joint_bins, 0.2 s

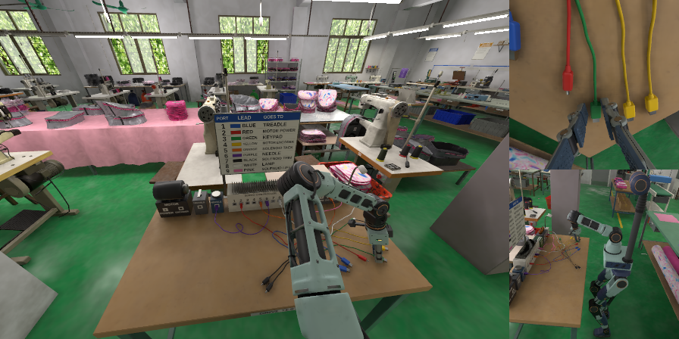R joints 1 71 -63 97 61 44 32, 373 -439 25, -14 -32 -94, 91 -41 0, 26. Torso joints 365. Base. Head -6 32. Camera 9 126 723, 84 -9 -53, -10 -99 0

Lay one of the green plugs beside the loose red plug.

128 128 128 128 128 128 128 59 128 128 128 128 128 128
